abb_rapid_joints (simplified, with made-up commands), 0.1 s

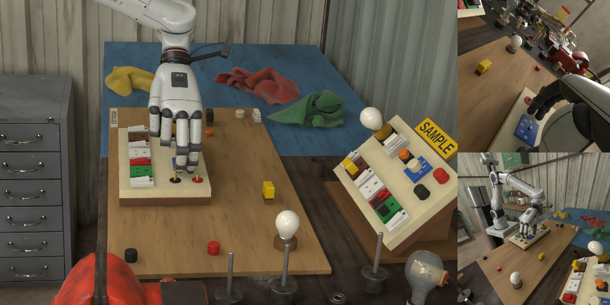R joints 3 19 98 -66 93 86, 570 -171 74, -5 -2 -100, -24 -97 3, 64, tips 22 22 176, 34 107 178, 10 107 178, -14 58 89, -31 56 80. Torso joints 329. Base. Camera 56 -1556 755, 37 83 -41, 92 -38 6
MoveAbsJ [3.3,18.6,98.2,-66.3,92.5,86.0], v10, fine, tool0;
g_MoveTo 63.8;
Set_thumb [21.5,22.1,176.4];
Set_index [33.9,107.2,177.7];
Set_middle [9.5,107.1,178.1];
Set_ring [-14.4,58.2,89.1];
Set_little [-30.8,56.3,80.0];
Set_torso [329.4];
Set_base [0.0,0.0,0.0];

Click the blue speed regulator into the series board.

g_MoveTo 60.7;
Set_thumb [21.5,25.3,176.4];
Set_index [33.8,107.3,177.7];
Set_middle [9.5,107.2,178.0];
Set_ring [-14.4,57.9,91.3];
Set_little [-30.8,56.3,82.0];
Set_base [0.1,-0.2,0.0];
